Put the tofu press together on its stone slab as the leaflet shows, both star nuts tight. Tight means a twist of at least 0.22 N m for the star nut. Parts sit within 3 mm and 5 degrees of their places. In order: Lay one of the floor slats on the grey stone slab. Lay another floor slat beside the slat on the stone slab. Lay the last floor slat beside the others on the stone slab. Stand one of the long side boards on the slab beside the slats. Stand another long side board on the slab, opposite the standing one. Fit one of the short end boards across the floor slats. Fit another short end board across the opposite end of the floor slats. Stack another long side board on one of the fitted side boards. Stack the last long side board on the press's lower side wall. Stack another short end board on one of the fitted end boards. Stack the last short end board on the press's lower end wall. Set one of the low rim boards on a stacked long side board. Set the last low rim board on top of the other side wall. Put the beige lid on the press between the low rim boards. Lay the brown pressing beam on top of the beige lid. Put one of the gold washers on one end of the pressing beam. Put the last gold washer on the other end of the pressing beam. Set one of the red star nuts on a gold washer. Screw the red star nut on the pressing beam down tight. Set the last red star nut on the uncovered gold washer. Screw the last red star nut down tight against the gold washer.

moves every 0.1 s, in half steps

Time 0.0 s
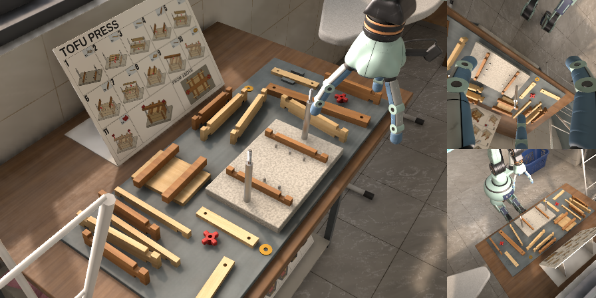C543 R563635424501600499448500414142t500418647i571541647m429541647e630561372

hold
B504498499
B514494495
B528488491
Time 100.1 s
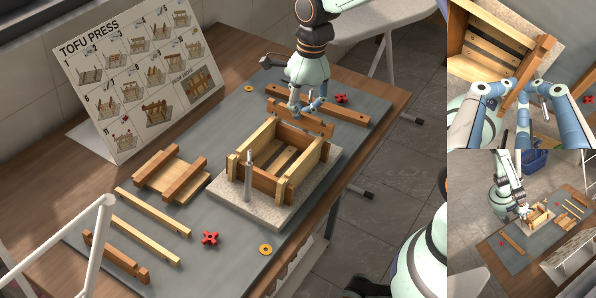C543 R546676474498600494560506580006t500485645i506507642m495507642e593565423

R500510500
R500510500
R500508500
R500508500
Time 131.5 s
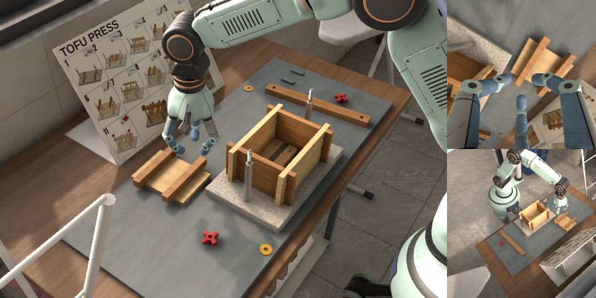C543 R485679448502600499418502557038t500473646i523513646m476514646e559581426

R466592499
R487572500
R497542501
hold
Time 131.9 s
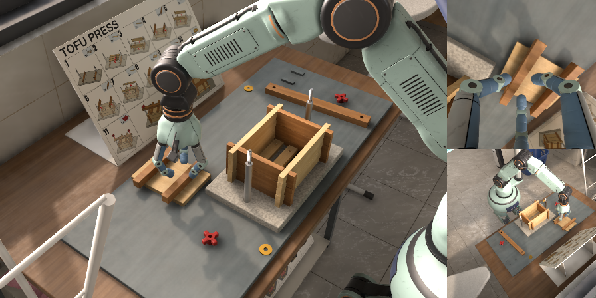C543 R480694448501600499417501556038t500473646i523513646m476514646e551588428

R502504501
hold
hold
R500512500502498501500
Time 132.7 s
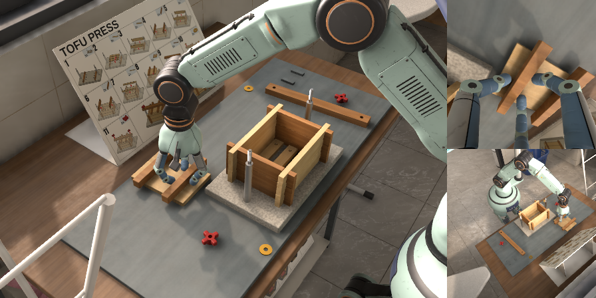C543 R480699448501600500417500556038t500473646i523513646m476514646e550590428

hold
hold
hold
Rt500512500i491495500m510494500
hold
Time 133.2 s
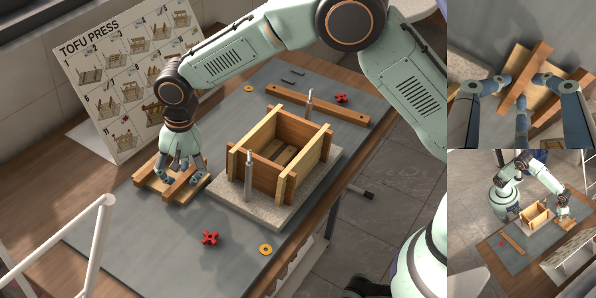C543 R480700448500600500417500556035t500475647i522513646m478513647e550590428

Rt500506500i496497500m505497500
Rt500506496i493495496m508495495
Rt500516490i482488488m518488487
Rt500525485i473483479m527482479
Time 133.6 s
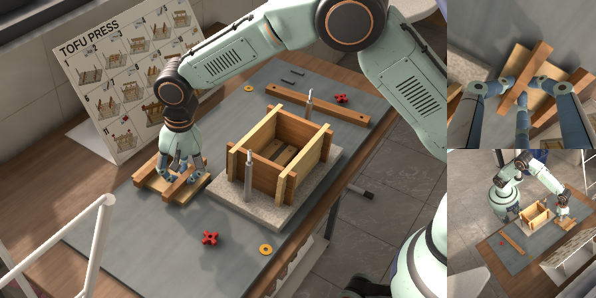C543 R480700448500600500417500556018t500480646i512510644m488509644e550590428

R500490500500502500500t500525485i478484483m521483483
R500470500499506502500t500527484i486483488m513483488
R504438501499520502500i488483489m512482489
R508408501500542500500t500525486i488482489
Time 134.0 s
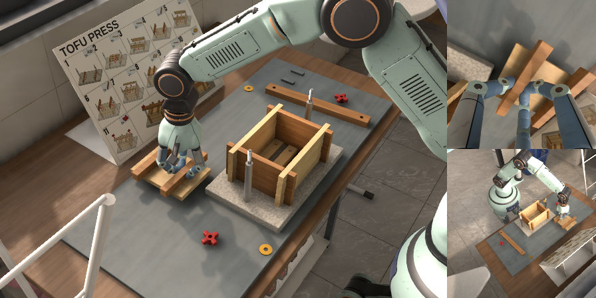C543 R480693448500600500421500562011t500481646i506509641m494509641e553587428

R516392501500558500500
R529390502500568500500t500526485i489481488m511481488
R547402504500572500500
R564418503500572500500i490481489m510480489
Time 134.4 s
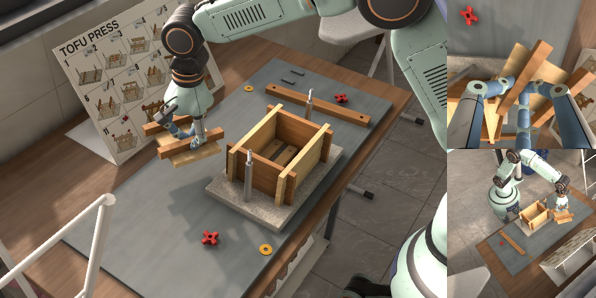C543 R487670448500600500459500591011t500481646i506508642m494508642e565577425

R579440504498572499500
R592464504499572497500t500527484i491481489m509480489
R602482506501574498500
R606494505501570498500i492480490m508480490
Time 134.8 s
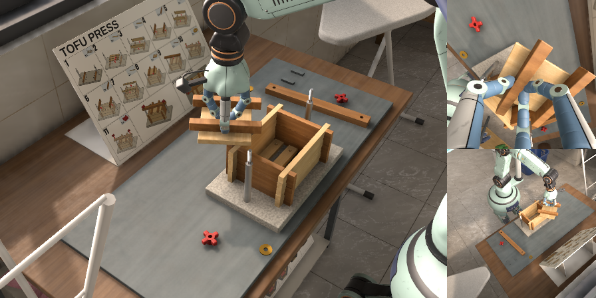C543 R506662449500600500513500599011t500480646i506508642m494508642e582567421

R608506506500568500500
R598522504500560500500i493480490m506479490
R573536504499544497500
R535542502499526497500t500528483i495480490m505479490
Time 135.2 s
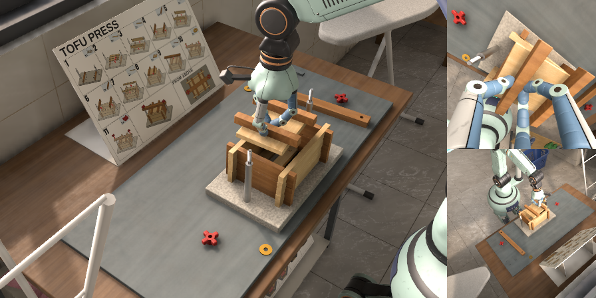C543 R527666450499600500554501584011t500480646i506507642m494507642e595563416

R513534500501514498500t500527486i482486484m519486484
R503514499
R500502500
hold
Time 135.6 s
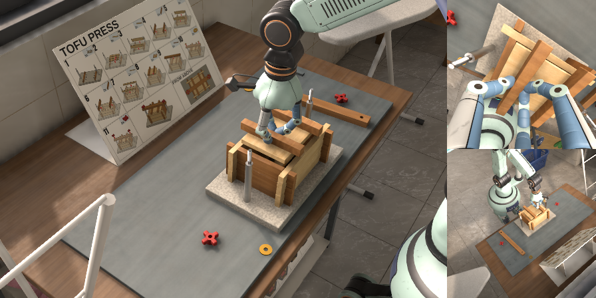C543 R528671450500600500559500580011t500481646i505509642m494509642e595563417

Rt500525486i483484484m518484483
R500502500501500498500
R502506501
R502508501499500496500
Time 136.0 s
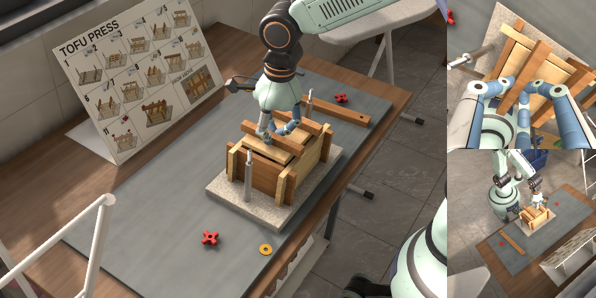C543 R529672450501600500559500580011t500481646i505508642m495508642e594563417

R500508500
R498508499
R500508500
R502508501
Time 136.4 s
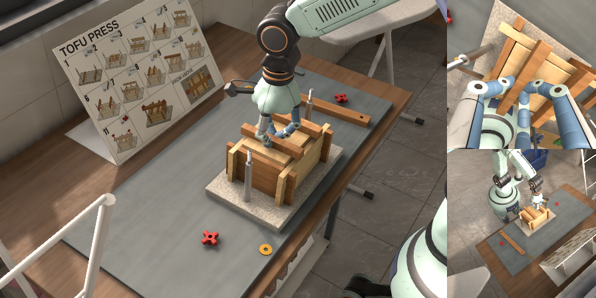C543 R529674450502600500559499580011t500481646i505508642m495508642e592564418

R500508500
R500508500
R500508500
R500506500
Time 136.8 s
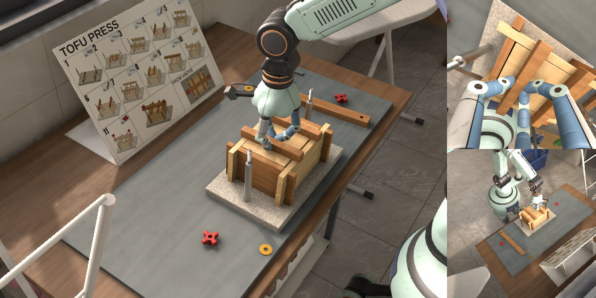C543 R529676450502600500559499580011t500481646i505508642m495508642e591564419

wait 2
Rt500519491i487489490m513489490
Rt500506498i496496498m504496498
R500498500t500499500i501501500m499501500
Rt500497500i503501500m497501500
R500498500t500495499i506503500m494503500
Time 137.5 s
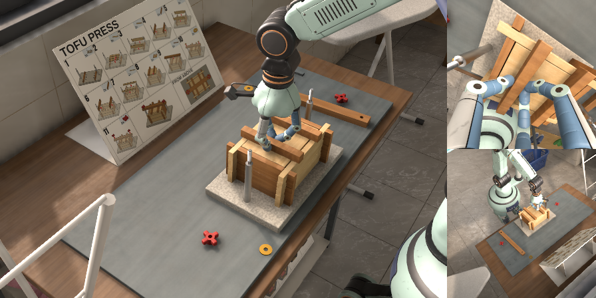C543 R529675450502600500559499580016t500478647i507510642m493510643e591564419

R500494500t500484500i519508503m481508503
R499478502t500486500i521508503m478508503
R501460509t500492500i516505503m484505503
R503454533t500499500i508502502
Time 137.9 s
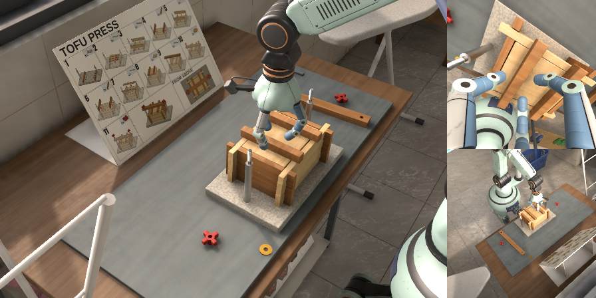C543 R529671451502600500559499580051t500464646i526517645m473517646e593563418

R506456561i504500501m497500501
R508472592500498500500
R513488610
R522498620502496501500
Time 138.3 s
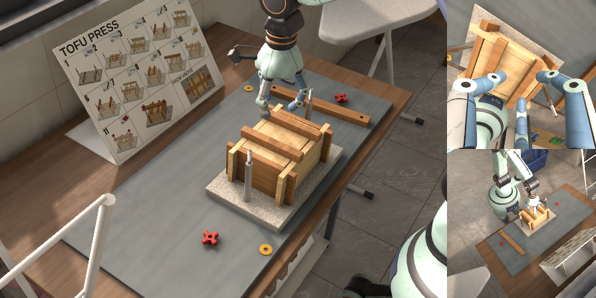C543 R531664469502600499559500581054t500464647i530517646m471517646e591565421

R533502619
R544502617502496501500
R554502612
R565504601503496499500
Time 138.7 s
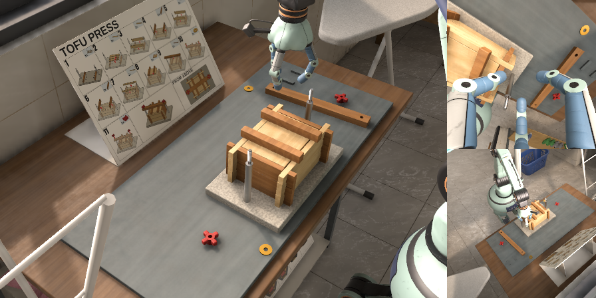C543 R540664494501600499556501583054t500464647i530517646m470517646e587568431

R574510593503496499500
R581526585
R581546577503496499500
R571570563
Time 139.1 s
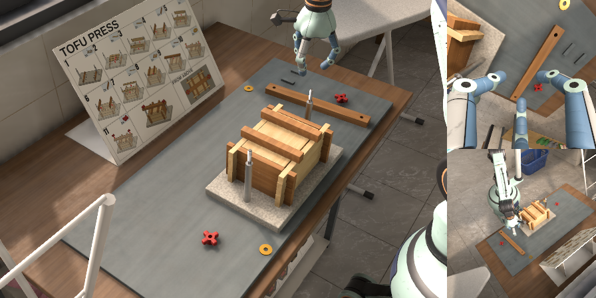C543 R557669513501600499554500584054t500464647i530517646m470517646e588572441

R558590547502498501500
R540602531502498501500
R524600517
R511582506503498499500
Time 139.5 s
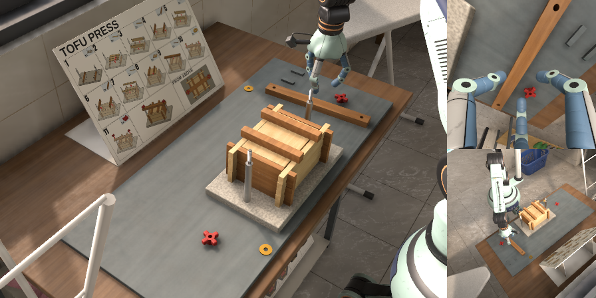C543 R566690520500600499553501585054t500464647i530517646m470517646e587578453

R504556501
R501526498
R498508499
R498500499
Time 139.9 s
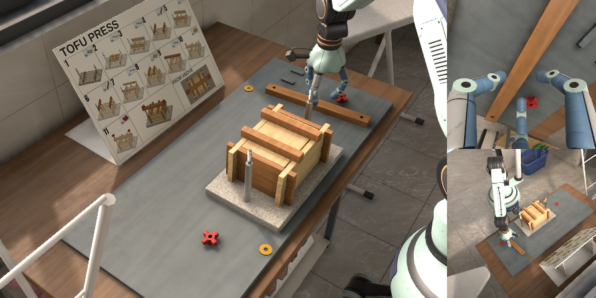C543 R566698521500600500552500585054t500464647i530517646m470517646e586581456

hold
R500502500
R496512501497498501500
R492522499
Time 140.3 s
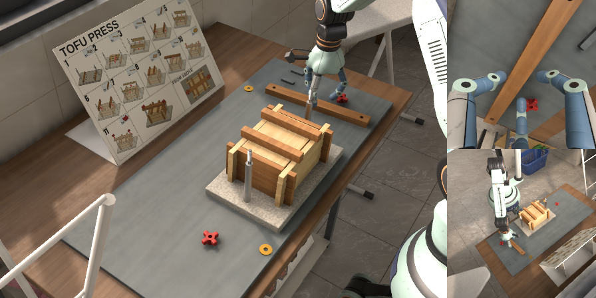C543 R566699521500600499552501586054t500464647i530517646m470517646e585582456

R494524500
R498520499
hold
R500504500
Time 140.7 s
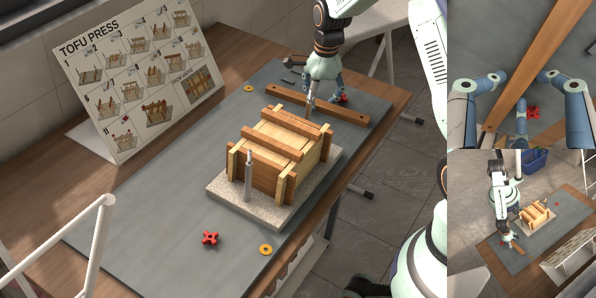C543 R565703521500600499552501586054t500464647i530517646m470517646e584584458

hold
hold
Rt500509500i493496500m507496500
hold
hold
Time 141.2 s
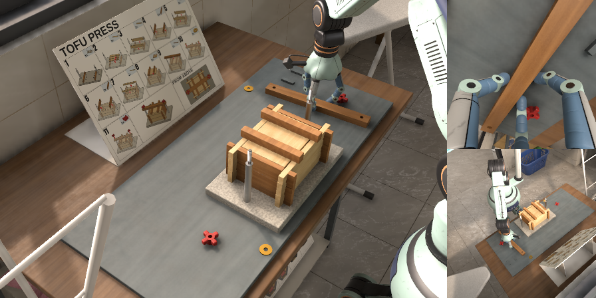C543 R565703521500600499552501586042t500471647i525515647m475515647e584584458

Rt500504500i496498500
Rt500505500i495497500m504497500
Rt500507498i494495499m504496499
Rt500509498i494494499m505495499
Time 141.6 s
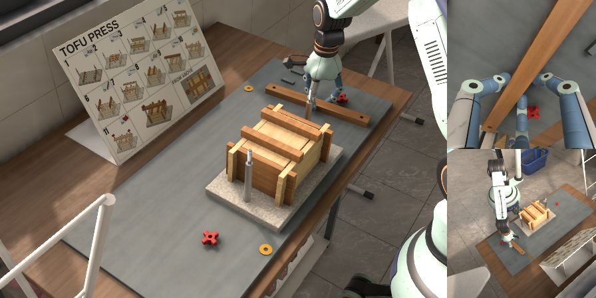C543 R565703520500600499552501586038t500472647i521514647m478514647e584584458

Rt500510496i495493498m504494498
Rt500511495i497493497m503493497
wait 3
R500478500500498500500
R500450500500492500500
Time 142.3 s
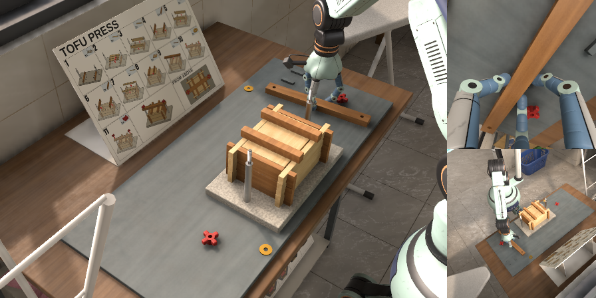C543 R565701521500600499551501586037t500473647i521514646m478514646e585583458

R498418495500478500500
R493394489500464500500
R487380476498452499500
R480382461498446499500
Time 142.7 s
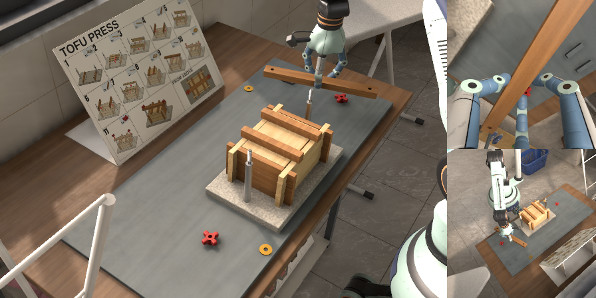C543 R564680518500600499529501596037t500473646i521514646m478514646e588575447

R467390442498440499500
R457404424498438499500
R449432408498438499500
R442454398497436501500
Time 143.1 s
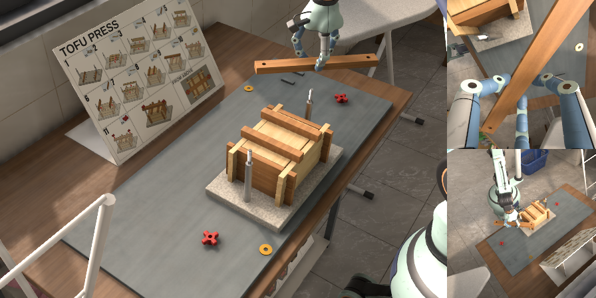C543 R555660502501600499483501599037t500473646i521514646m478514646e591567430

R439474390497436501500
R437488387498438499500
R438494385498442499500
R436494385497446501500
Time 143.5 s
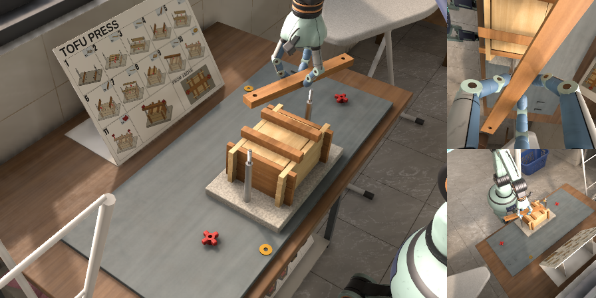C543 R542656478501600500441501580037t500473646i521514646m478514646e596563419

R442498393497454501500
R451504409497464501500
R466512440497476501500
R483518471497488501500
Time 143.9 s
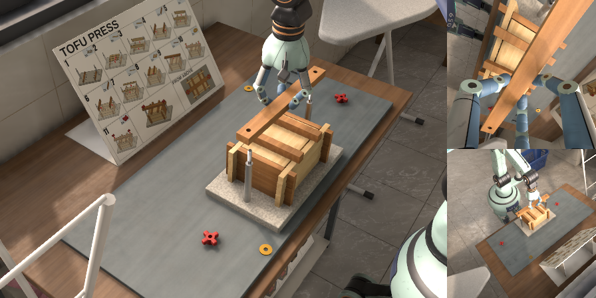C543 R532657460501600500421501561037t500473646i521514646m478514646e598562416

R495514490
hold
hold
hold
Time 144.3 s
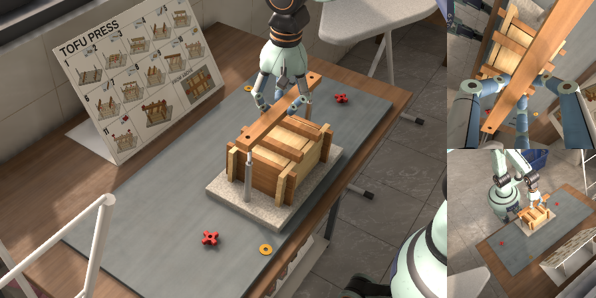C543 R531658458501600499420501560037t500473646i521514646m478514646e597562416

R504504499498498499500
R507508498497498501500
R507506498499498502500
hold
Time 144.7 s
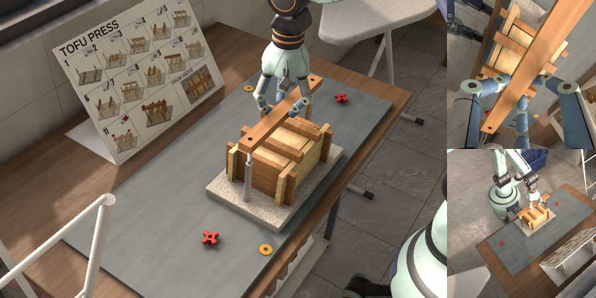C543 R532660458500600498419501559037t500473646i521514646m478514646e598562415

hold
hold
R500502500
R500506500502502501500
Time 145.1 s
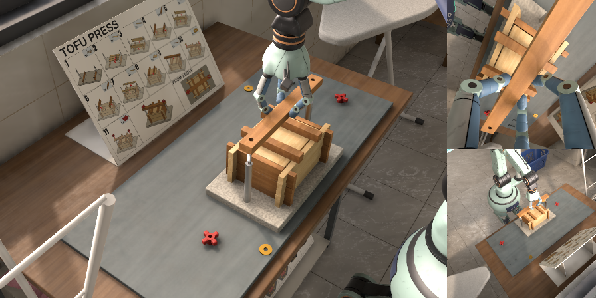C543 R532660458500600498419501559037t500473646i521514646m478514646e598562415

R500510500
R500510500
R500510500
R500508500
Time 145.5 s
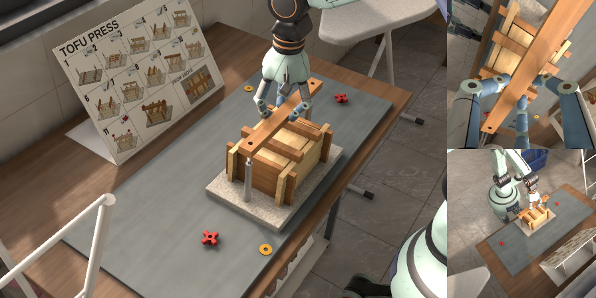C543 R532662458500600499420501559037t500473646i521514646m478514646e597562416

R500508500
R500510500
R500510500
R500508500
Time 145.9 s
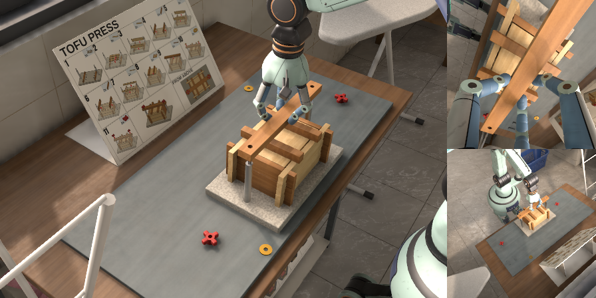C543 R532664458500600499420501559037t500473646i521514646m478514646e597563416

R501508498
R501510498
R500510500
R499510502
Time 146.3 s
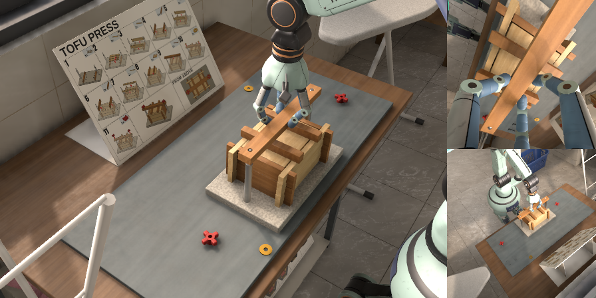C543 R532667458500600499420501559037t500473646i521514646m478514646e596563417

R500510500
R500508500
R500508500
R500510500
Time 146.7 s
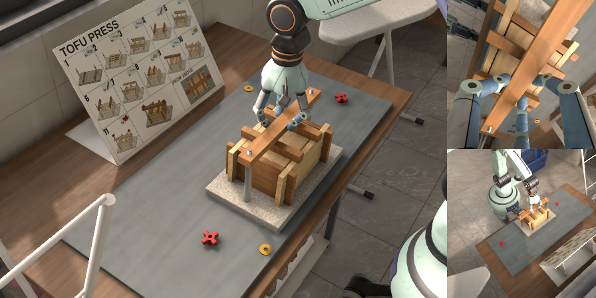C543 R532669458500600499420501559037t500473646i521514646m478514646e595563417

R500510500
R500510500
R500506500
R500502500
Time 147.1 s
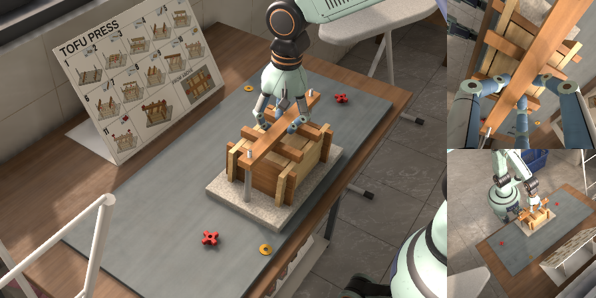C543 R532670458500600499420501559038t500472647i522515646m478514646e594563418

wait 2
Rt500501500i501500500m499500500
Rt500501500i501500500m500500501
Rt500498500i502501500m498501500
Rt500496500i503501500m497501500
R500502500t500496500i504502500m496502500
hold
Ri503501500m497501500
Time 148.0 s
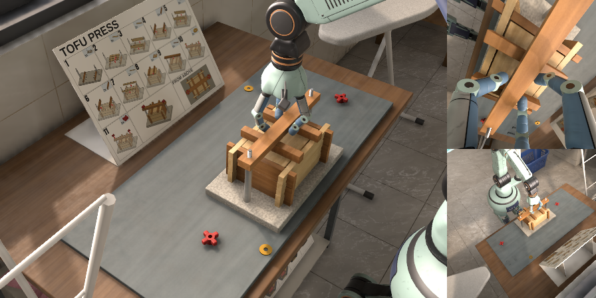C543 R532671458500600499420501559047t500467647i526517646m474517647e594563418

Ri503500500
Rm498500500
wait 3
R500494500
R500482500
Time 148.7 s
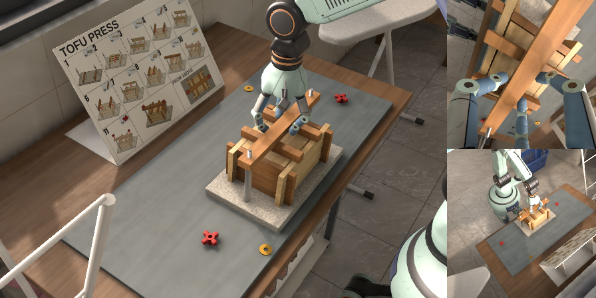C543 R532670458500600499420501559050t500467647i528517647m472517647e594563418

R500472500
R501468498
R500474500
R500486500
